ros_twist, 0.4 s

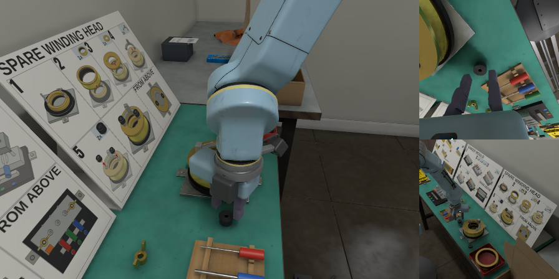R 379 -189 824, -1 0 -100, -89 46 1, 32. Camera 370 122 1171, 13 -82 -56, -99 -16 -1

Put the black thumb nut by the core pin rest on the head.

twist: {linear: {x: 0.003, y: 0.001, z: -0.030}, angular: {x: 0.00, y: 0.00, z: 0.00}}
gripper: {position: 0.032}
